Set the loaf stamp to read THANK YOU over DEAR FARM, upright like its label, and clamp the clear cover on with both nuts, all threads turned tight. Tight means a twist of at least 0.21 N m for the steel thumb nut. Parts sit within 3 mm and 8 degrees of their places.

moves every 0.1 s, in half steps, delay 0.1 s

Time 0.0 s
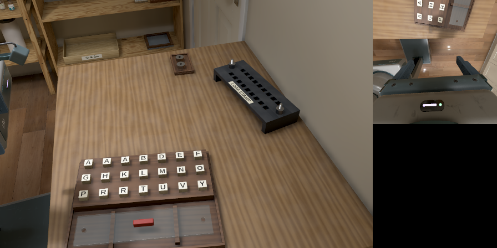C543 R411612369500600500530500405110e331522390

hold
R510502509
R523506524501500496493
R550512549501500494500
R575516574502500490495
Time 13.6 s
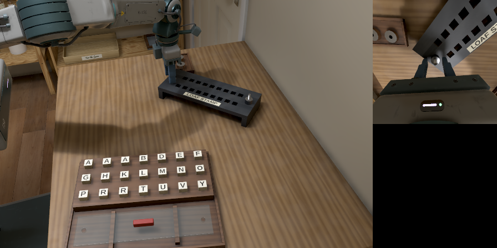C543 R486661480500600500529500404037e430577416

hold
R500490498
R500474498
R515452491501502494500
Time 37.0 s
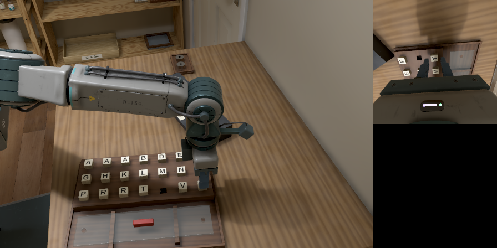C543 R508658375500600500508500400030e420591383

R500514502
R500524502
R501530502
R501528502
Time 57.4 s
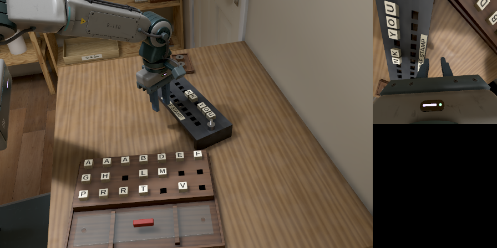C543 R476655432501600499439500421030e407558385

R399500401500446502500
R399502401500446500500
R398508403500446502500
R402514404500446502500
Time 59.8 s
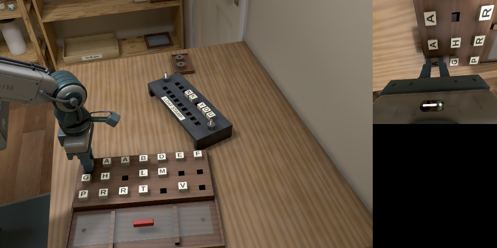C543 R437665393500600500508500400019e373558358

R498480500500500500490
R501456502
R513426515500506500500
R529416534500514500500
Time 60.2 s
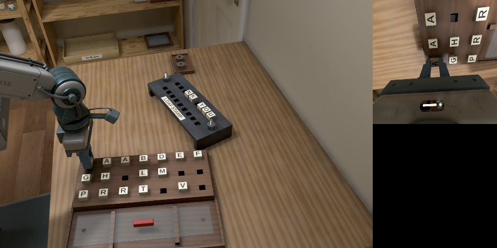C543 R437661393500600500508500400019e371555359

R557438563500528500500
R579474587500540500500
R593498601500546500500
R594500605500548500500
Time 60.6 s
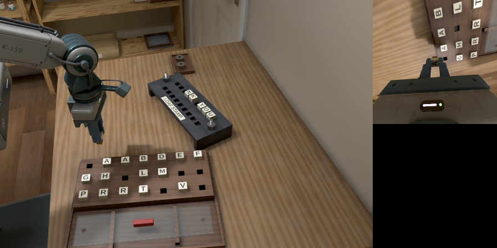C543 R450649407500600500486500401019e385550370

R590500604500548500500
R590500602500548500500
R591502601500548498500
R590500602500548498500
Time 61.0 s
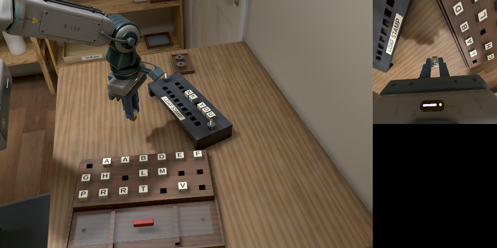C543 R466650426499600500458499409019e400553382

R592500603500548498500
R592500603498548500500
R591500601499548498500
R583500597500544498500e562556589
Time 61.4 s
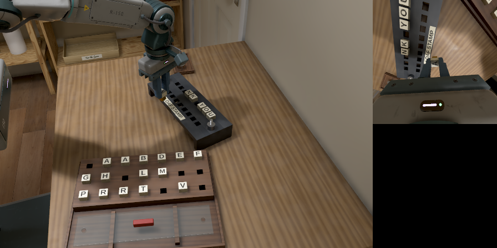C543 R484650447499600500430499429019e417560400

R563508571500534498500e547558561
R539516543500522498500e530544536
R517512514500512498500
hold
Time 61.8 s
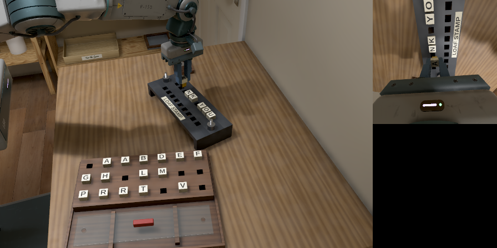C543 R498652463500600500414500449019e427571415

hold
hold
hold
R500510500
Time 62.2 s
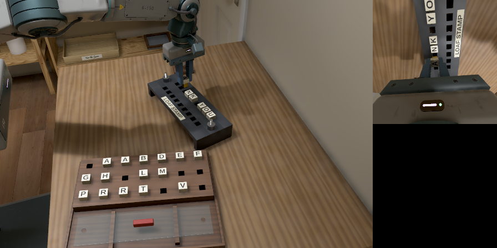C543 R498652463500600500413500450019e427571415

R500522500
R500532500
R500532500
R498530500
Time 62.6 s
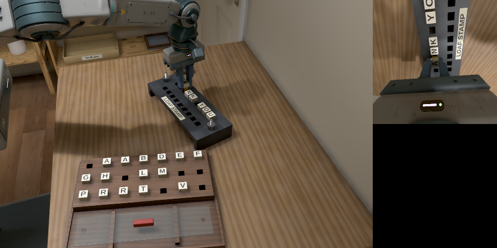C543 R498657463500600500413500450019e428573415

R498526500
R500516500
hold
hold
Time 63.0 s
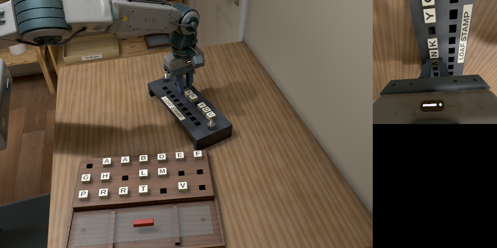C543 R498661463500600500413500450019e429575415

hold
R500498500500500500511
hold
hold
R500500500
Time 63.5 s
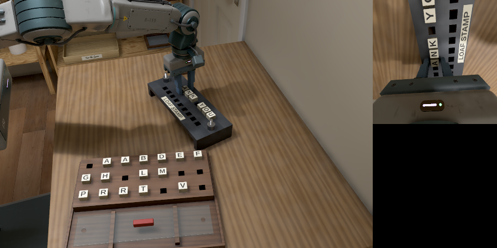C543 R498661463500600500413500450030e429575415

R500492500
R500474500
R487466478500496500500
R465472442500488500500
R445484406500476500500
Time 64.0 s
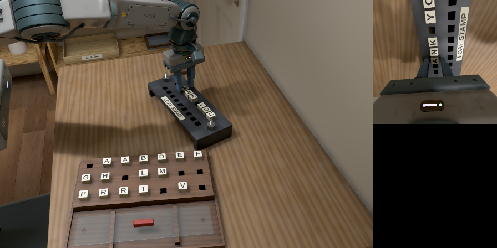C543 R496656460500600500414500448030e426570410

R436492392500464500500
R432498391500456500500
R432500391500452502500
R432498391500452502500
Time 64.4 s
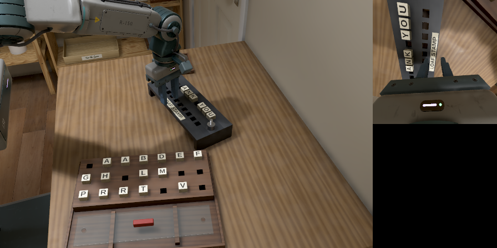C543 R485655441501600500427500431030e417564395

R433498389500452502500
R432500391500452500500
R433500389502454500500
R435502389500454502500
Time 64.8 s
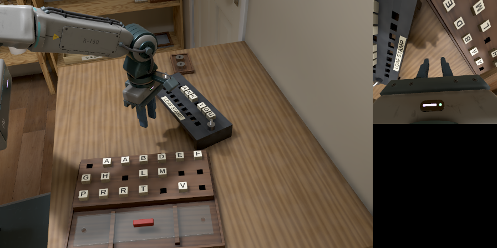C543 R470655416501600500458500409030e398560373

R435506389500452502500
R436512394500452502500
R435516395500454500500
R445516412500462500500
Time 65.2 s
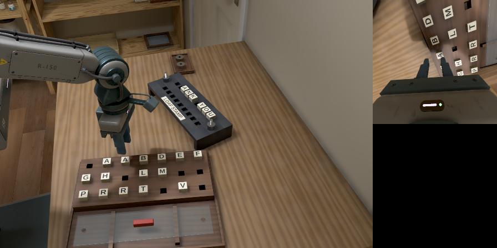C543 R458656396500600500486500401030e385560363

R462512437500472500500
R480506464500484500500
R491504485
hold
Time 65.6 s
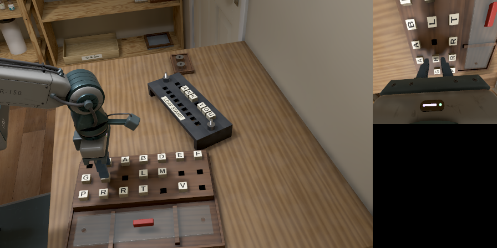C543 R450658382500600500508500400030e374562355

hold
hold
R500504500
R500512502
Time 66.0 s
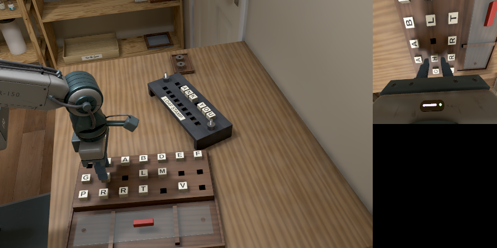C543 R450658382500600500508500400030e374562356

R501524502
R501532502
R500530500
R500520500
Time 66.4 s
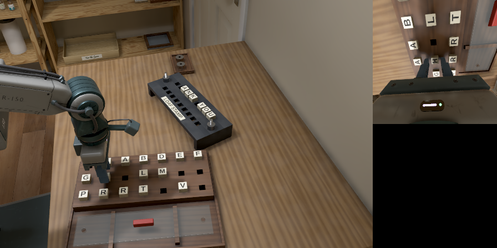C543 R450664382500600500508500400030e376565355

R498510500
hold
hold
R500500500500500500482
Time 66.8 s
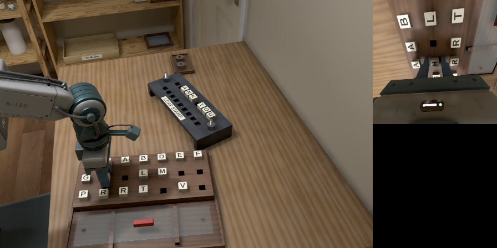C543 R450666382500600500508500400030e376566355

hold
hold
hold
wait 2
R500478500500500500490
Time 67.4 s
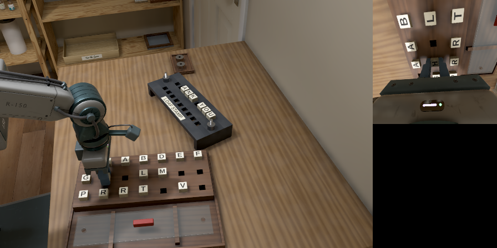C543 R450666382500600500508500400019e376566355

R503454505
R511424521500506500500
R524414545500514500500
R544436581500528502500
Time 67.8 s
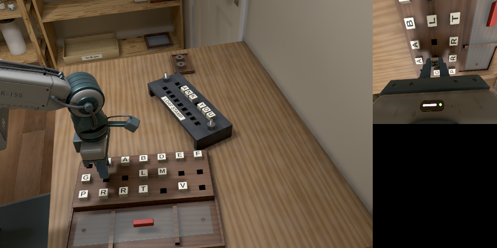C543 R451655385500600500505500400019e375559358

R560474609500540502500
R568498626500546500500
R567502628500548500500
R566500625500548498500e591508574
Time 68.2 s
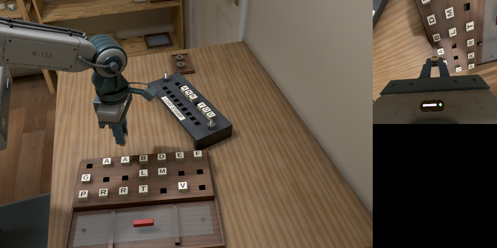C543 R463649407500600500477500403019e393556372

R568500624500548498500e588512577
R566500625500548500500e584514585
R566500625500548500500
R568502626500548498500
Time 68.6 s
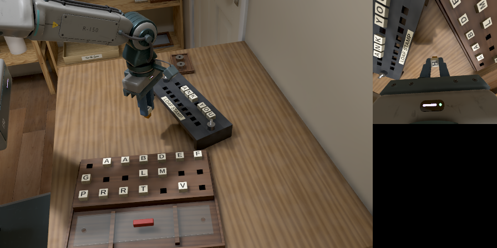C543 R476649432499600500446499416019e410559389

R568500626500546498500
R565500623500546500500
R562500616498544500500
R546508588499536498500
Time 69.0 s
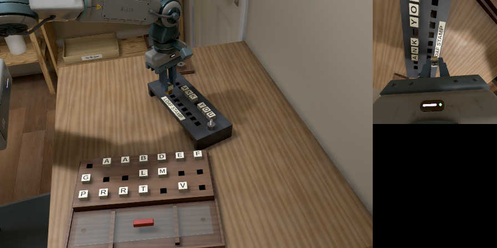C543 R489650458499600500422499438019e424565410

R530514555500524498500
R513510522
hold
hold
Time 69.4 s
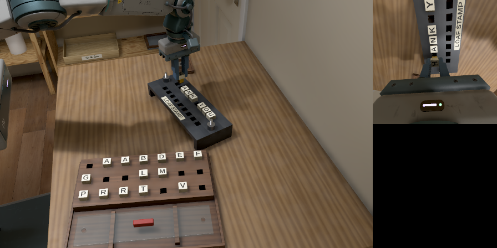C543 R495652468500600500414500450019e427569417

R499500498500500500500
hold
R500506500
R500516500
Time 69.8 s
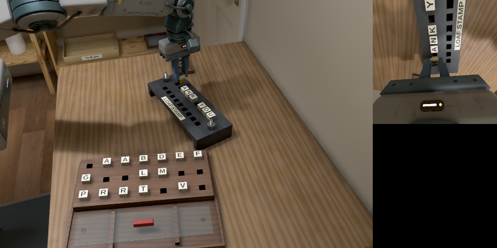C543 R495652468500600500414500450019e427569417

R498526500
R499532498
R500532498
R500530500
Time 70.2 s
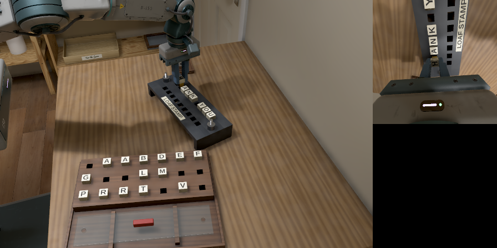C543 R494656468500600500414500450019e428571417

R500524500
hold
hold
hold
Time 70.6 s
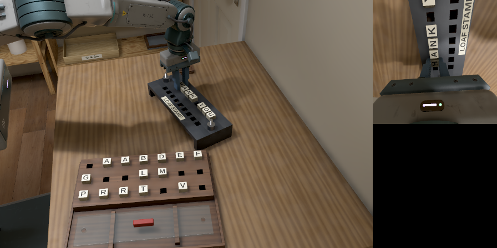C543 R495661468500600500414500450019e429573417

R500500500500500500511
hold
hold
hold
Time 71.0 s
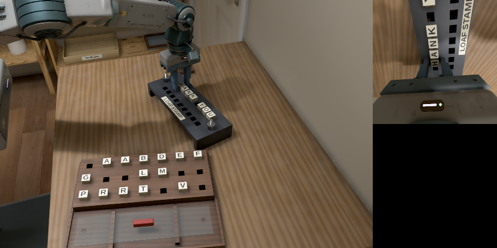C543 R495661468500600500414500450030e429573417

R498490500
R498472500
R494462474500496500500
R485472428500488500500
R474486389500476500500
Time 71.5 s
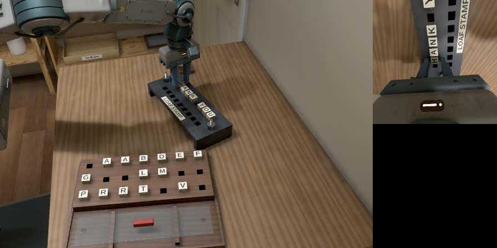C543 R494656465500600500415500448030e426569412

R470494371500464500500
R470498371500456500500
R472500370500452500500
R470500369500452500500
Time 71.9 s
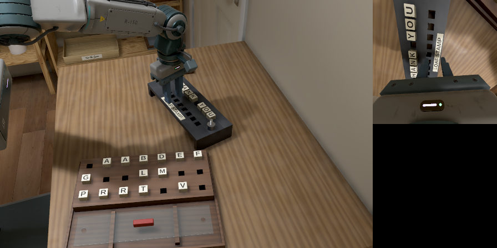C543 R489655442500600500428500431030e419566397

R470500369500452502500
R470500369500454502500
R470500369500454500500
R470502369500452500500
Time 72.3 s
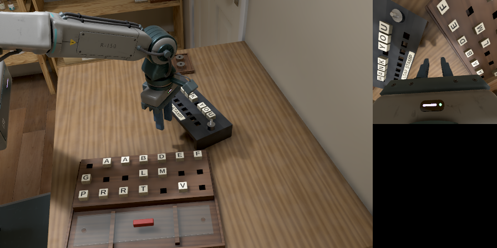C543 R483655412500600500458500409030e405566376

R470506371500452500500
R471512374500454500500
R471516375500454500500
R477516393500460502500
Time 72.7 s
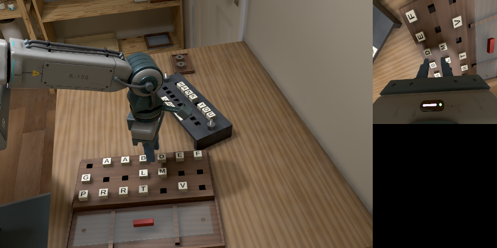C543 R477656386500600500490500401030e394570363

R484514424498472501500
R492508457498484500500
R494502482
R499500496500498500500
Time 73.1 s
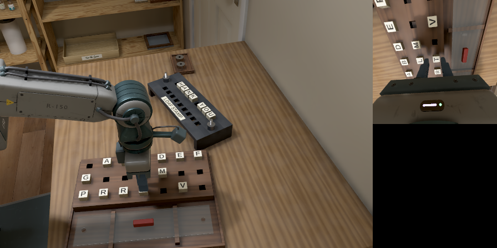C543 R474659372500600500507500400030e391573359

hold
hold
R500504502
R500512502
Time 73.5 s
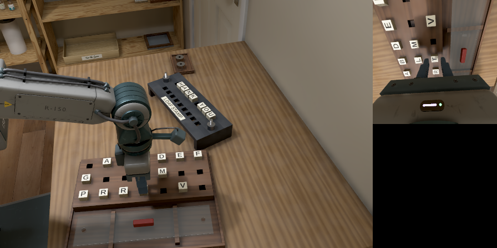C543 R474659372500600500508500400030e391573359

R500524502
R500532502
R500530502
R500522502
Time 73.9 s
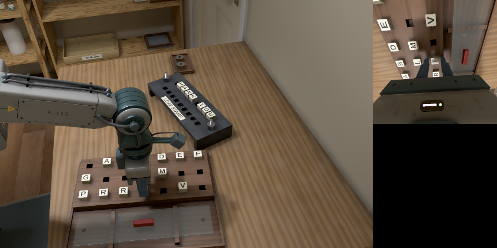C543 R474663372500600500508500400030e391575359

hold
hold
hold
R500500500500500500482
hold
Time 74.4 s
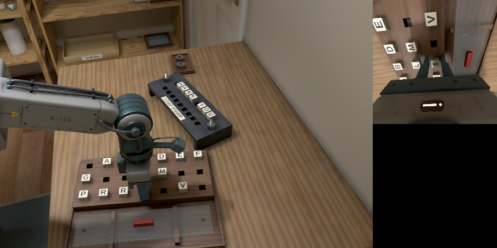C543 R474666372500600500508500400030e392577359

hold
hold
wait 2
R500480500500500500490
R500458502
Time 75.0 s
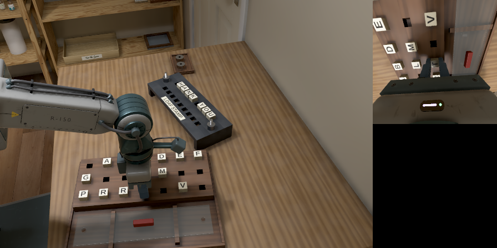C543 R474666372500600500508500400019e392577359

R502426517500504500500
R507414539500510500500
R516434578500522500500
R520470612500534500500
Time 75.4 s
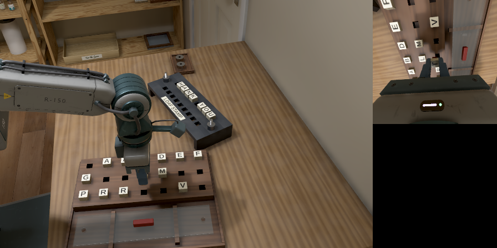C543 R474653376500600500505500400019e391570361

R523494631500540500500
R525500632500542500500
R523500631500542500500
R523502631500542500500
